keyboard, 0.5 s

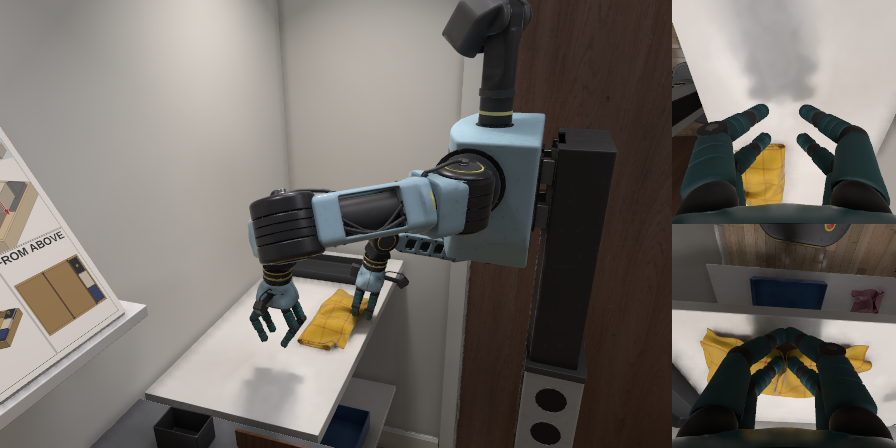R 52 665 1082, -20 98 7, -26 2 -97, 0, tips 18 -3 132, 19 7 133, -19 10 133, -19 -6 133. L -140 602 894, -7 100 2, -94 -7 35, 31, tips 18 23 131, 19 -24 131, -19 -23 131, -19 23 131. Base. Camera 702, -1 37 93, 100 3 0

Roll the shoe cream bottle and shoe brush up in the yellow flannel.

R> d1 f1 thumb 0 -17 7 index 0 19 10 middle 0 18 9 ring 0 -20 11
